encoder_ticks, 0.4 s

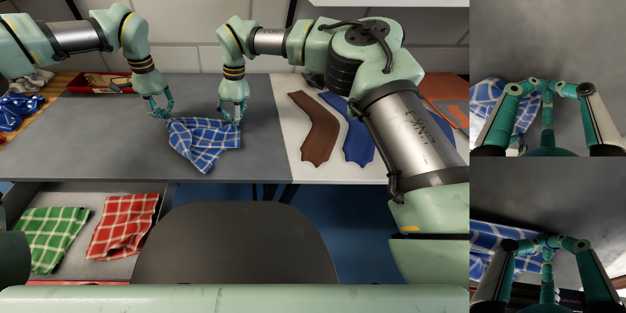R joints 104 2 -110 60 -95 101 -52, 567 4 805, -11 1 -99, -29 -96 2, 3, tips 0 -12 144, 8 3 142, -8 4 142. L joints 109 35 -111 80 -104 100 62, 576 245 828, 0 0 -100, 62 79 0, 2, tips 0 10 143, 8 -3 143, -7 -4 143. Torso joints 173. Base. Head 0 52. Camera 102 1 1202, 62 0 -79, 0 -100 0
3229,2075,797,2726,973,3201,1454,3,0,-12,144,8,3,142,-8,4,142,3290,2445,782,2954,865,3186,2751,2,0,10,143,8,-3,143,-7,-4,143,173,0,0,2048,2048,2636

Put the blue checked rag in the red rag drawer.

3227,2073,795,2720,971,3201,1450,16,0,9,131,-16,-10,122,17,-9,122,3286,2443,783,2955,863,3182,2755,36,0,25,147,22,-13,147,-22,-13,147,173,0,0,2048,2048,2635
